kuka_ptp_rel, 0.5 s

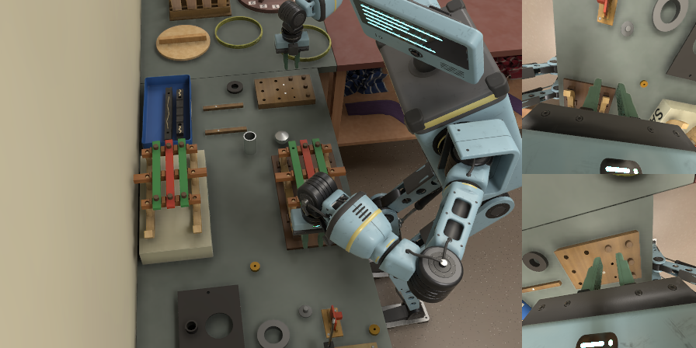R joints 98 87 -78 116 86 -84 -61, 390 -461 81, -1 0 -100, -100 0 1, 25. L joints 115 64 -79 115 93 -98 -39, 454 322 168, 0 0 -100, 100 0 0, 28. Torso joints 393. Base. Camera 661 1140 1459, -6 -63 -77, -99 12 -2

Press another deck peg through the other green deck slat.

R: PTP_REL {A1 -1.54, A2 -0.29, A3 -1.00, A4 -0.68, A5 -1.20, A6 2.25, A7 -0.23}
